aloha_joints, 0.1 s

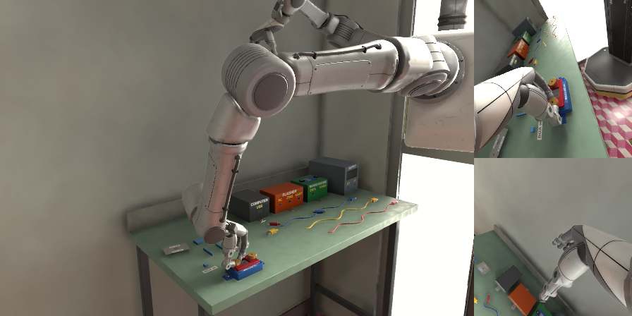R joints 102 39 -56 87 -109 99 -115, 619 10 563, 0 0 -100, 100 0 0, 104, tips 9 -10 133, 25 112 135, 7 113 135, -11 113 131. L joints 64 76 -126 88 -3 35 39, 461 413 32, 1 0 -100, -2 100 0, 6, tips 17 -36 122, 18 -69 124, 7 -48 68, -11 -46 60. Torso joints 853. Camera -36 1087 522, 57 -79 -23, -82 -58 -2
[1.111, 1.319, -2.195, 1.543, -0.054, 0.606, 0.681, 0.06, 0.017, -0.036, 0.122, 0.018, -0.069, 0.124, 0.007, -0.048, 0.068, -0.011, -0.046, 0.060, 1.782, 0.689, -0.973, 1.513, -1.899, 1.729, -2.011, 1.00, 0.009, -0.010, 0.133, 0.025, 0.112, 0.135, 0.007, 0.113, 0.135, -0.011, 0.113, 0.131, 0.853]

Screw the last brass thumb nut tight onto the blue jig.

[1.135, 1.294, -2.220, 1.503, -0.104, 0.675, 0.656, 0.00, 0.018, -0.061, 0.111, 0.024, -0.040, 0.106, 0.007, -0.048, 0.068, -0.011, -0.045, 0.061, 1.782, 0.689, -0.973, 1.513, -1.899, 1.729, -2.011, 1.00, 0.009, -0.010, 0.133, 0.025, 0.112, 0.135, 0.007, 0.113, 0.135, -0.011, 0.113, 0.131, 0.853]
